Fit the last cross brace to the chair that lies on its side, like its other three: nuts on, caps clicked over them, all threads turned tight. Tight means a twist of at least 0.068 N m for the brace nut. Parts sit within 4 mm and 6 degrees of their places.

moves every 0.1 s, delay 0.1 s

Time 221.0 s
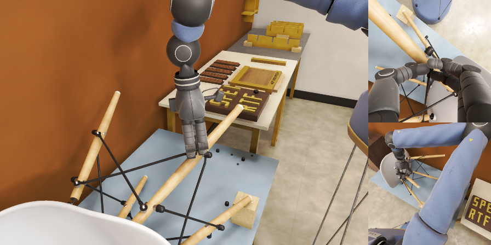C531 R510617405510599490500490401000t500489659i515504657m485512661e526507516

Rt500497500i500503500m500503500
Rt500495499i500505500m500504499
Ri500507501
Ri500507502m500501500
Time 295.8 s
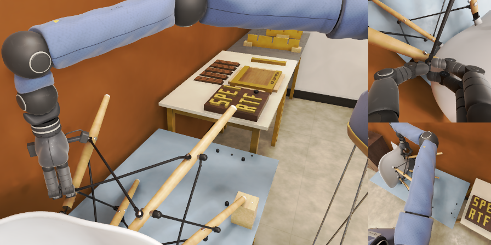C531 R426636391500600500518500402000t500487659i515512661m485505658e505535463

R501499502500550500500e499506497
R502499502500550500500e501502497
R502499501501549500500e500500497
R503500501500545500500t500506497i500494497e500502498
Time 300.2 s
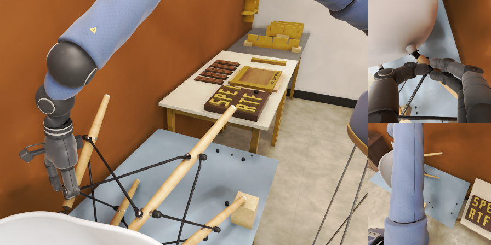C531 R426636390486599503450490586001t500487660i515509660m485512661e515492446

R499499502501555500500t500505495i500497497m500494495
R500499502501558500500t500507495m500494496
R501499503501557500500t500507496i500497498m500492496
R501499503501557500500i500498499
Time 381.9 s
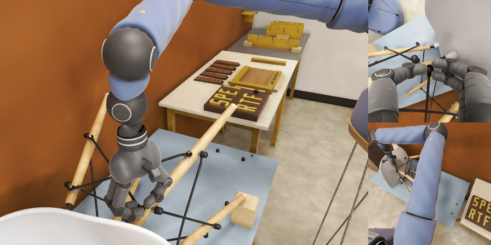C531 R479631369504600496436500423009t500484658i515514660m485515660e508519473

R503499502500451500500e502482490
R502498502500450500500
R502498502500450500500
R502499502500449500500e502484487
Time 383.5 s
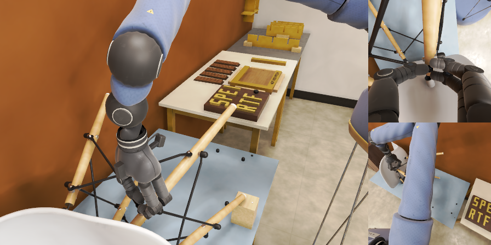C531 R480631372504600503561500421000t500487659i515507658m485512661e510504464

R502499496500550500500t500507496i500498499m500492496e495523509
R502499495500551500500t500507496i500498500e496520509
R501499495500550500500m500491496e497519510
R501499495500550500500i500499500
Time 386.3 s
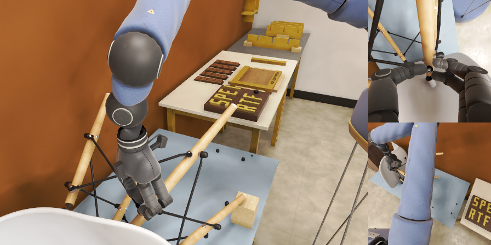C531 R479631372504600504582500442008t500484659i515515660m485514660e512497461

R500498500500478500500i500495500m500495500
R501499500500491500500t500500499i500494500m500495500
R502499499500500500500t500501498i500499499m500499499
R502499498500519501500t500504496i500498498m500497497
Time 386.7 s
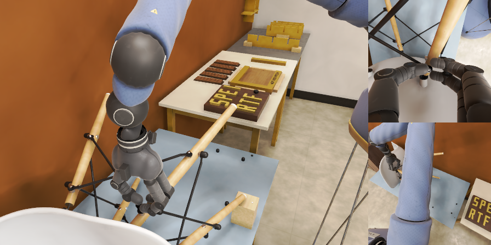C531 R479631373503600505591499459002t500486659i515509660m485511661e513495459

R502499497500539501500t500508496i500497497m500496497e495517508
R503499497500550500500t500508496m500495497
R503499496500552500500i500497498m500493496
R503499495501552500500t500507496m500492496e494524509
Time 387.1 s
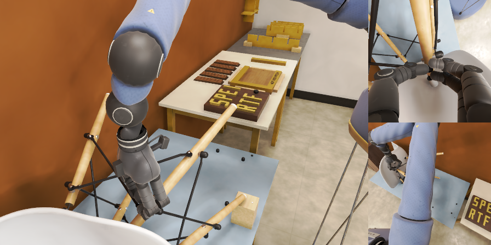C531 R480631372504600502548500412000t500487659i515506658m485512661e511503464

R502499495501551500500i500498500m500491496e495522508
R501499495500551500500t500507496e496521510
R501500496500550500500e497520512
R500500496500551500500e497520511
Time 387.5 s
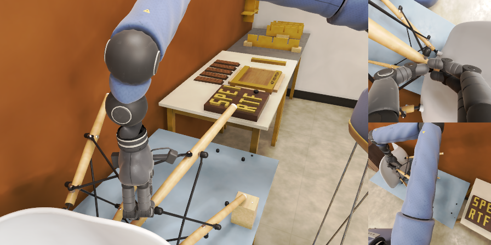C531 R480631370505600499476500403000t500487659i515504658m485512661e509511469

R499500496500550500500e497520509
R499500497500550500500
R499500497500550500500
R499500498500541500500t500504498m500495498e498515504
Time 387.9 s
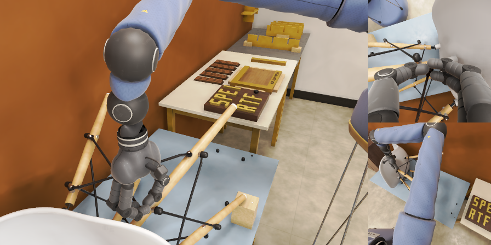C531 R479631369503600496418500443000t500487659i515504657m485512661e508519473

R499500499500523500500t500501500m500499500e500501501
R500500499500508500500t500498500i500502500m500501500
R501499499t500497500i500503500m500503500
Rt500495500i500505500m500505500
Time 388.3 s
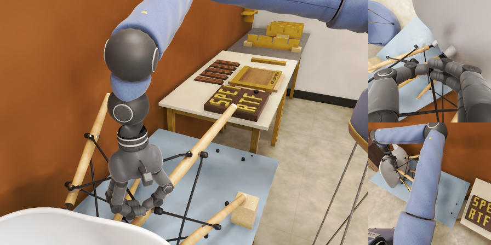C531 R479632369502600495407500462001t500486659i515506657m485513661e508518473

Rt500497499i500507501m500502499
Rt500499499i500507502
R502499499500491500500
R503499500500472500500e501490494
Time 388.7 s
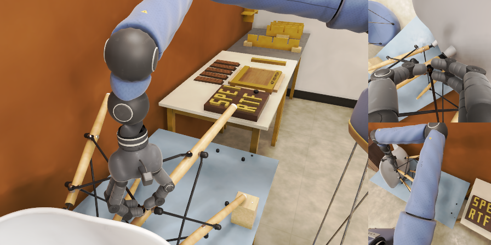C531 R479631369502600495409500458008t500483659i515513659m485515660e508518473

R504499500500457500500i500502501
R504498501500451500500
R503498502500449500500e502483489
R502499503500448500500
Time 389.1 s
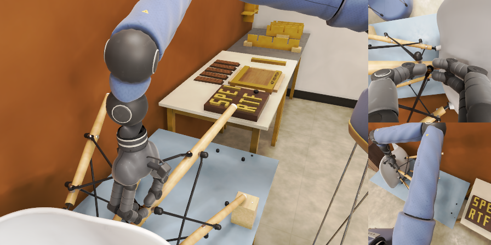C531 R480631370505600498455500411009t500483658i515515660m485515660e509511469

R502499502500448500500e503481486
R502499502500449500500
R501498502500449501500e504480486
R501499503500449500500
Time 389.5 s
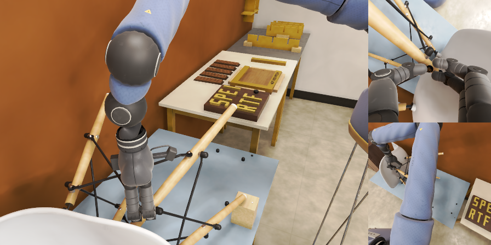C531 R480632371505600502528500404009t500483658i515515660m485515660e511502464

R500498502500449500500e505480486
R499499502500450500500t500503500i500498500m500497500
R499498501500462500500t500505500i500495500m500495500
R500499501500477500500t500505500m500495500
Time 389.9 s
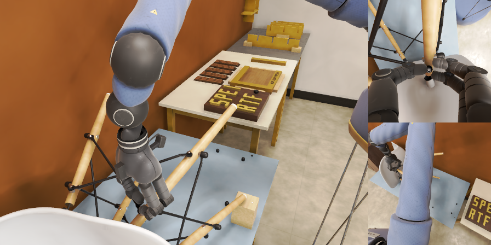C531 R479631372503600505584500446003t500486659i515512660m485512660e513495459

Rt500499500i500495500m500495500
R501499499500501500500t500500499i500499500m500499499
R502499498500519500500t500503498i500499499m500497498e497508503
R503499497500538500500t500506497i500498498m500495497
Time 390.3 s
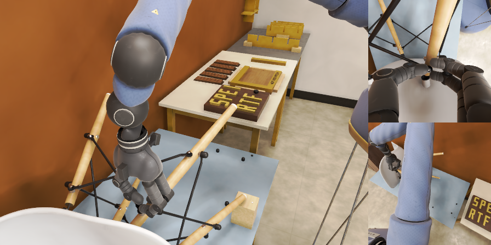C531 R479631372503600504581500441002t500486659i515509660m485511661e513495459

R503499496500549500500t500507496i500496497m500494496
R503499496500552500500i500497498e494524512
R502499496501552500500t500508496i500497499m500493496e495521510
R502499495501552500500t500507496m500492496e495522511
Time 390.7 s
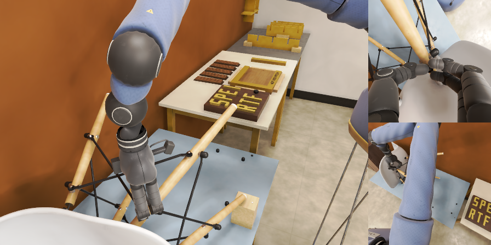C531 R480631371505600501520500402000t500487659i515506657m485512661e511503465

R501499495500551500500e495523512
R500499495500550500500t500507496m500491496e496522511
R499499496500550500500e497520511
R499499496501549500500
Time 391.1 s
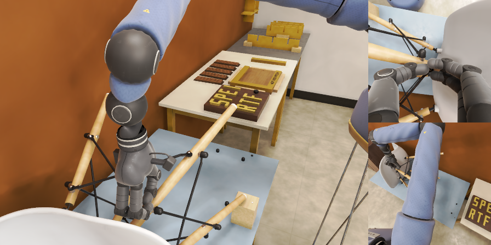C531 R480631370505600497449500414000t500487659i515505657m485512661e509511470

R499499497501549500500
R499500497500550500500e497521507
R499499498500540500500t500504498m500495498e499511507
R499499499500521500500t500500499m500500501e500501501
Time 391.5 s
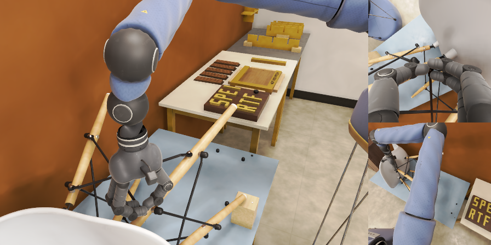C531 R479631369502600495407500464000t500488659i515505657m485512661e508518473

R501500499500507500500t500498500i500502500m500502500
Rt500497500i500503500m500503500
R501499500t500496500i500507500m500504499
Ri500507502m500502499
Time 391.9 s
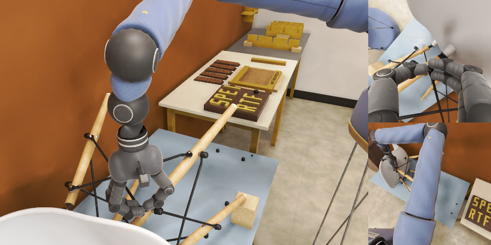C531 R478632369502600495405500470004t500485659i515508657m485515661e508517473

Ri500506502m500500499
R503499499500489501500i500504503e500496496
R503499500500470501500t500501500
R504498500500455500500e502484491
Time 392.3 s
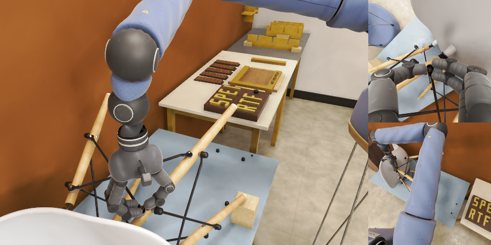C531 R479632369502600495412500452009t500483659i515514660m485515660e509515472

R503498501500450500500i500501500e502484489
R503498501500450500500
R503499502500450500500e503482489
R503499503500450500500
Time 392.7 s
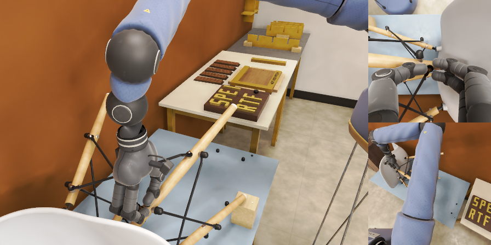C531 R480632370505600498466500406008t500484659i515515660m485515660e510507468

R502498502500450500500
R501499502500449500500e504482485
R500499502500448500500
R500498502500448500500e505480484
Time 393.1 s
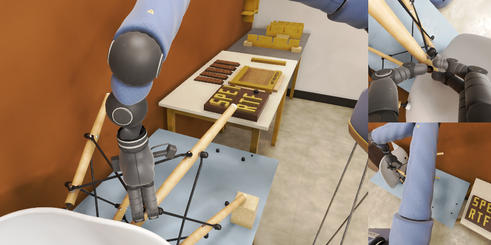C531 R480632371505600502540500408008t500484659i515515660m485515660e512498462

R500498502500449500500t500502500i500498500m500498500
R500498502500459500500t500505500i500495500m500495500
R500499501500475500500t500505500m500495500e503491492
Rt500501500i500495500m500495500
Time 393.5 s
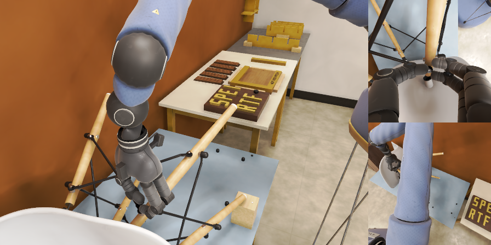C531 R479631373503600504583500445002t500487659i515511660m485512661e514491457

R501499498500499501500i500500499m500499499
R501499498500516501500t500503497i500499499m500497498
R502499497500536500500t500506496i500497498m500495497
R503499497500549500500t500508495i500496498m500494497e493523513
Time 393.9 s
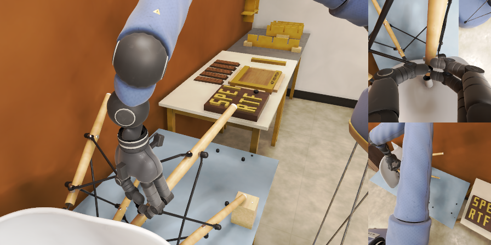C531 R480631372504600504569500427001t500487659i515509659m485512661e513494459

R503499496500551500500m500494496
R502499496500551500500i500497499m500492496
R501499495500551500500e494523512
R501499495500552500500e495521510
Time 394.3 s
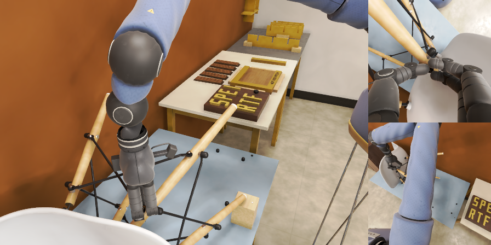C531 R480631371505600500502500400000t500488659i515505657m485513661e511503465

R501499495500552500500e495523509
R500499496500551500500e496523511
R499499497500550500500e496522509
R498499497500551500500
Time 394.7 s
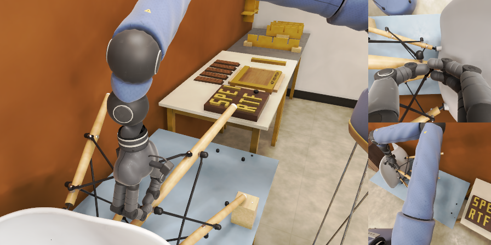C531 R479631369503600497433500425000t500488659i515504657m485513661e509511470

R498500497500551500500t500507497e497520508
R500500499500538500500t500499501i500502501m500499500
R500498499500518500500t500494503i500505502m500507503
R501498499500505500500t500492502i500508502m500509502
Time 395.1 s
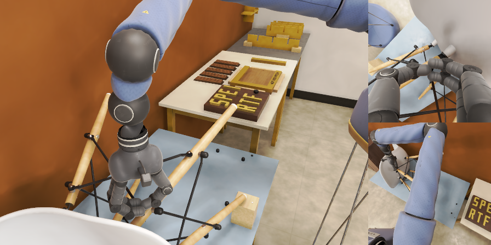C531 R478631369501600495405500470000t500490658i515507658m485508659e508516473

Ri500508502m500507501
Rm500503500
hold
R501499499500499500500
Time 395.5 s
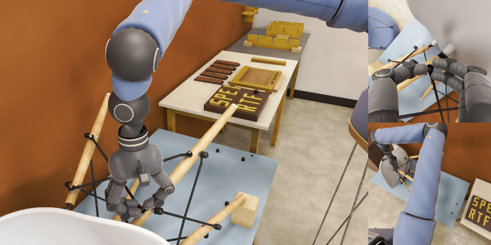C531 R478632369501600495405500470008t500484659i515514660m485515660e508517473

R503499499500485500500
R504499499500465500500e501489493
R504498500500452500500e502484490
R503498501500449500500e502483488
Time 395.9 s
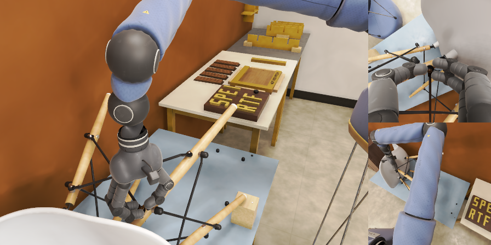C531 R479632369504600497432500427008t500484659i515515660m485515660e509512471

R504499501500449500500
R503498502500449500500e503482488
R502499503500448500500
R501498503500448500500e504481486
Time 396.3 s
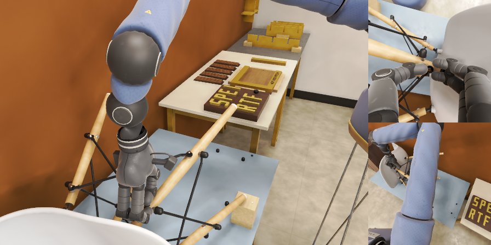C531 R480632370505600500490500401008t500484659i515515660m485515660e510504466

R501499502500454500500t500506500i500495500m500495500
R501498501500470500500
R501499500500485500500t500505500i500495500m500495500
R501499499500496500500t500501499i500499500m500499499
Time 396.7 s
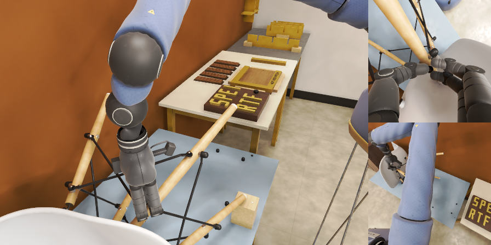C531 R480632372505600502537500407001t500487660i515510660m485512661e512499463

R501499498500509500500t500503497i500499499m500496498e499503501
R501499497500529500500t500506495i500497497m500494496
R501499496500544500500t500508495i500496497m500493496
R501499495500551500500e495523512
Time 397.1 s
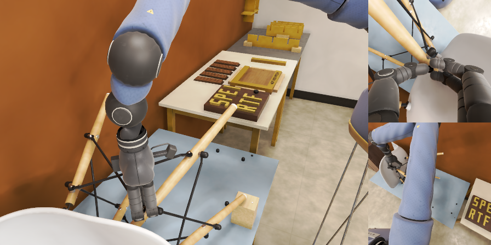C531 R480632371505600500502500400000t500487659i515507658m485512661e511503466

R501499495501552500500i500498499m500492496e496520510
R500499495501552500500e496521510
R499499496500551500500i500499500e496522511
R498499497500551500500e497520512
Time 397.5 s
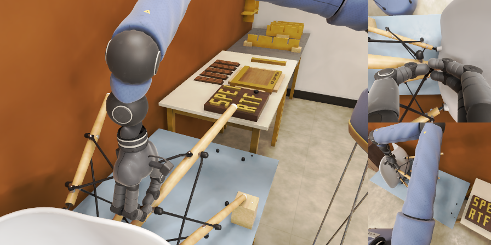C531 R479632369504600497433500425000t500488659i515506657m485512661e509511470

R499499498500550500500
R499499498500541500500t500504497m500495498
R500499499500522500500t500500499m500499500
R500499499500508500500t500498500i500502500m500501500
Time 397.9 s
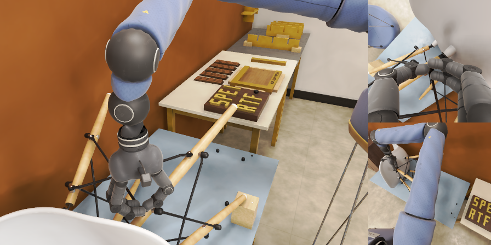C531 R478632369502600495404500472000t500488659i515505657m485513661e508517473

Rt500497500i500503500m500503500
Rt500496500i500505500m500504500
Ri500506501m500502500
Ri500506502m500500499
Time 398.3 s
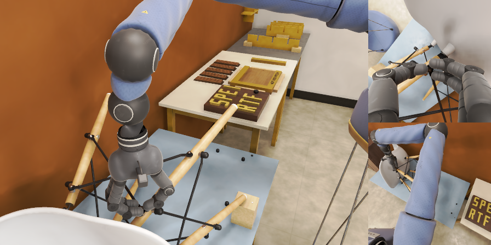C531 R478632369502600495403500474006t500484659i515510657m485516661e508518473

R502499500501490500500i500504502
R503499500500471500500i500503502e501490494
R504498500500457501500
R504498500500451501500
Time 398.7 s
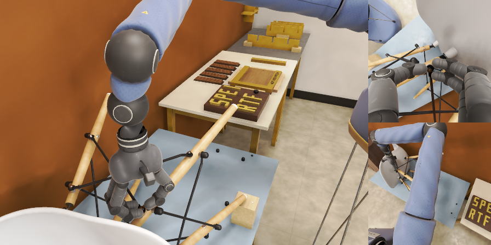C531 R479632369503600496418500442009t500483659i515514660m485515660e509514471

R504498501500450500500e502484489
R503499502500449500500e503481488
R502498502500448500500
R502499502500449500500e503483486
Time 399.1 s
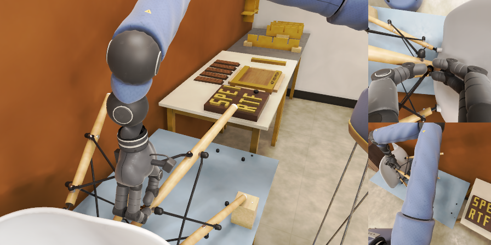C531 R480632370505600499478500402009t500483659i515514660m485515660e510506467

R501498503500448500500
R501498502500449500500e504481485
R500499502500448500500
R499499502500448500500t500502500i500499501m500498500e506480483
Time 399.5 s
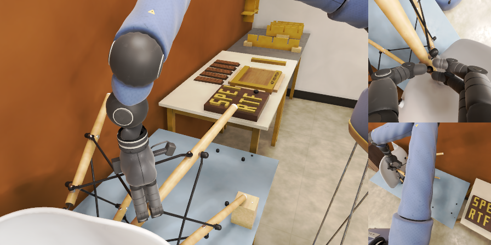C531 R480632372504600503551500414009t500483659i515514660m485515660e512497461

R500499502500459500500t500506500i500495501m500495500
R500497501500475500500i500495500m500495500
Rt500505500i500494500m500495500
R501499499500500500500t500501498i500499499m500499499
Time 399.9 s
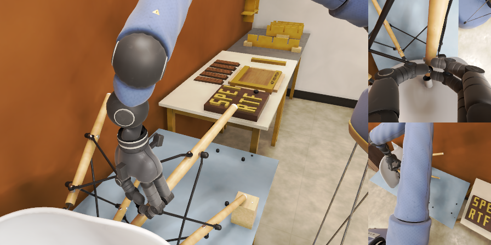C531 R479631372503600504581500442001t500487660i515510660m485512661e514492458

R502500498500517500500t500503496i500498498m500496497
R503500496501537500500t500506495i500497497m500494496e494517508
R503499496501549500500t500507495i500496497e493521511
R502499495500552501500t500508496m500493497e493524512
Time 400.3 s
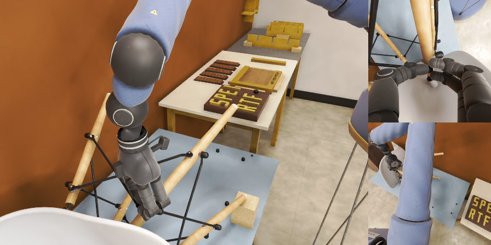C531 R480632372505600503548500412000t500487659i515506658m485512661e512497461

R502499495500551501500m500492496e494524514
R501499495500551500500i500499500e495523514
R500499496500550500500e495523512
R500499496500551500500e495524510
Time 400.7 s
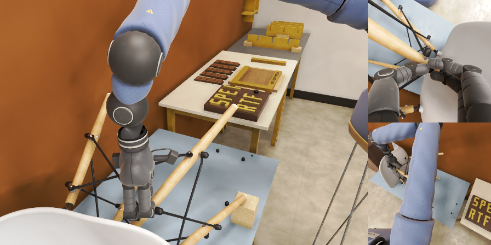C531 R480632370505600499477500403000t500488659i515505657m485512661e510506467

R500500496500551500500e496522510
R499499497500551500500e497520511
R499499497500550500500
R498499498500549500500t500505496m500492496
